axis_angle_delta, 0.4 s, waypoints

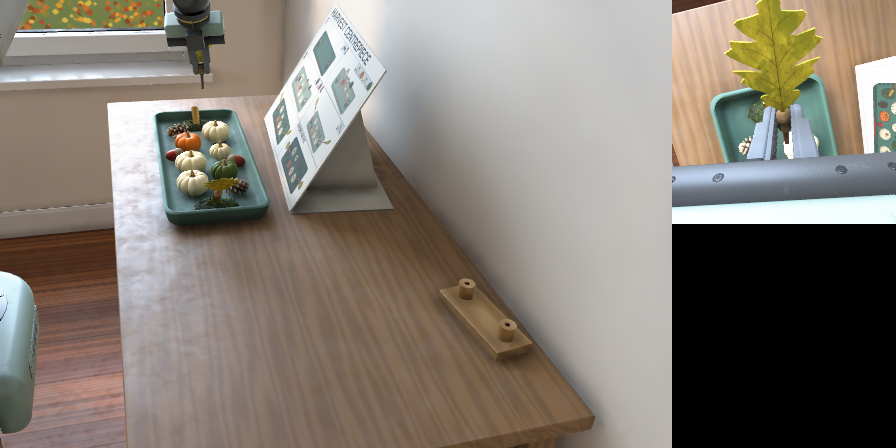R 644 -419 144, 34 -13 -93, -17 -98 8, 12. Camera -767 -252 635, 81 -28 -52, -29 -96 6

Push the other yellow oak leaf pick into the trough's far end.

position: 5.7 1.5 -4.0; rotation: -0.02 0.46 0.89 3.8; gripper: 0.7
